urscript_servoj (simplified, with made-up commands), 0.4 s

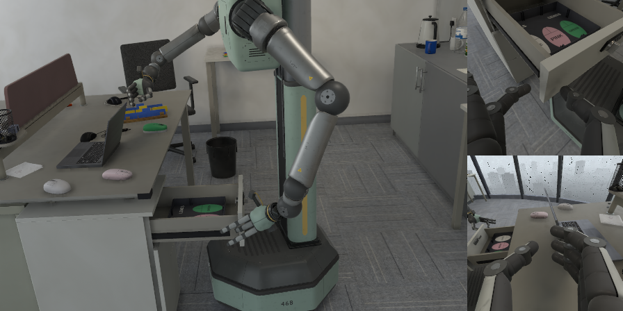R joints 22 75 -50 89 -25 55 126, 492 -312 382, 28 93 -26, 96 -28 4, 18, tips 0 -19 145, 23 17 146, 0 17 146, -23 17 146. L joints -47 40 -7 78 -28 34 83, 153 312 64, 53 -63 -57, -77 -64 0, 43, tips 0 31 145, 23 -101 131, 0 -29 147, -23 -103 129. Torso joints 657. Base. Camera 358 1745 912, -12 -92 -38, -99 15 -6
right: servoj([0.3893, 1.3098, -0.8746, 1.5513, -0.4309, 0.9548, 2.1958])
right: rq_move(219)
right: set_thumb([0.000, -0.019, 0.145])
right: set_index([0.023, 0.017, 0.146])
right: set_middle([0.000, 0.017, 0.146])
right: set_ring([-0.023, 0.017, 0.146])
left: servoj([-0.8127, 0.6926, -0.1262, 1.3686, -0.4819, 0.5897, 1.4484])
left: rq_move(169)
left: set_thumb([0.000, 0.031, 0.145])
left: set_index([0.023, -0.101, 0.131])
left: set_middle([0.000, -0.029, 0.147])
left: set_ring([-0.023, -0.103, 0.129])
set_torso([0.657])
set_base([0.000, 0.000, 0.0000])

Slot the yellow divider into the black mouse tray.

right: rq_move(218)
left: servoj([-0.8463, 0.8021, -0.0374, 1.3310, -0.5370, 0.6962, 1.5037])
left: rq_move(195)
left: set_thumb([0.000, 0.024, 0.145])
left: set_index([0.023, -0.103, 0.129])
left: set_middle([0.000, -0.021, 0.147])
left: set_ring([-0.023, -0.102, 0.129])
set_base([0.000, 0.000, -0.0005])
